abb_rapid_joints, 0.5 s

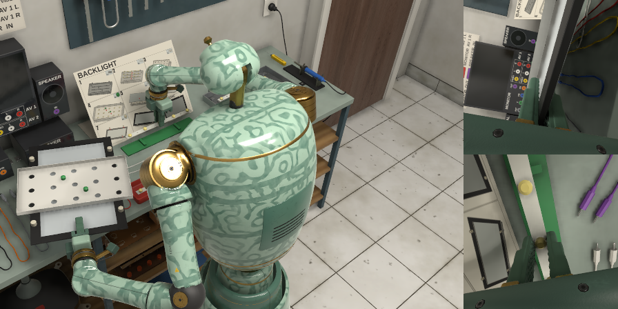R joints 87 11 -83 60 107 -103 -9, 612 -73 75, 1 0 -100, -100 -1 -1, 17. L joints -36 11 43 115 151 -64 6, 308 408 112, 93 -38 0, 1 1 -100, 7. Torso joints 233. Base. Camera -702 751 1314, 55 -50 -67, -63 -77 6
T_ROB_R: MoveAbsJ [87.2,10.7,-82.9,59.9,106.8,-103.3,-9.1], vmax, fine, tool0;
T_ROB_R: g_MoveTo 16.8;
T_ROB_L: MoveAbsJ [-36.1,11.2,43.0,115.1,151.5,-63.8,6.2], vmax, fine, tool0;
T_ROB_L: g_MoveTo 6.7;
Set_torso [233.4];
Set_base [0.0,0.0,0.0];

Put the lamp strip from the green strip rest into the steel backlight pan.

T_ROB_R: MoveAbsJ [87.1,11.5,-83.3,63.3,107.7,-104.4,-7.9], vmax, fine, tool0;
T_ROB_R: g_MoveTo 0.0;
T_ROB_L: MoveAbsJ [-40.6,8.8,38.1,119.1,154.8,-51.4,-7.1], vmax, fine, tool0;
T_ROB_L: g_MoveTo 0.0;
Set_torso [234.5];
Set_base [0.0,0.1,0.0];
